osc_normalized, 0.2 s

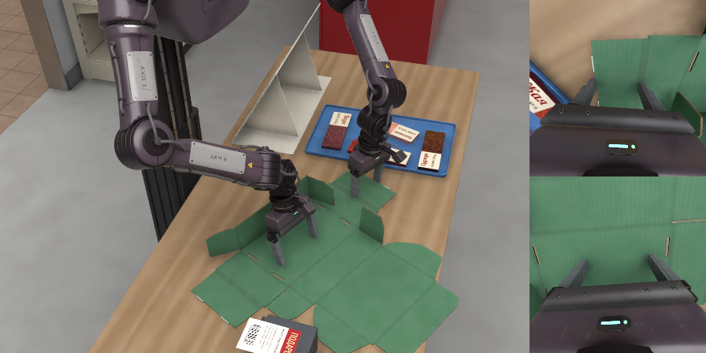R 383 -145 17, 26 -6 -96, -23 -97 0, 109. L 437 133 17, -3 -5 -100, -32 -94 5, 76. Base. Camera 909 -1051 1168, -42 62 -66, 85 52 -5

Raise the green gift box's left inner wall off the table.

[0.000, 0.000, 0.000, 0.000, 0.000, 0.000, -1.00, -0.001, -0.002, 0.010, 0.004, -0.009, 0.009, -0.36, 0.000, 0.000, 0.000]
